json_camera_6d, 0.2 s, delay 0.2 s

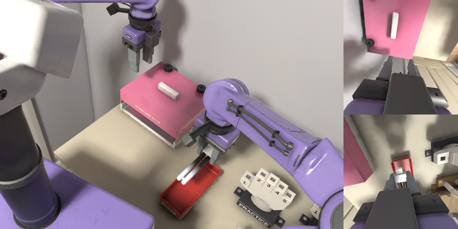R 93 98 791, -8 63 77, 73 57 -38, 31. L -85 -145 865, -10 65 75, -63 54 -55, 42. Base. Camera 749, 11 -65 -75
{"right": {"position": [0.093, 0.098, 0.791], "rotation": [0.680, -0.532, 0.504, 0.728, 0.569, -0.382], "gripper": 0.031}, "left": {"position": [-0.085, -0.145, 0.865], "rotation": [0.770, 0.531, -0.352, -0.629, 0.545, -0.554], "gripper": 0.042}, "base": [0.000, 0.000, 0.000]}

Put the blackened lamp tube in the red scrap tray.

{"right": {"position": [0.082, 0.137, 0.809], "rotation": [0.651, -0.547, 0.526, 0.753, 0.548, -0.364], "gripper": 0.015}, "left": {"position": [-0.086, -0.144, 0.867], "rotation": [0.770, 0.534, -0.350, -0.629, 0.542, -0.557], "gripper": 0.042}, "base": [0.000, 0.000, 0.000]}
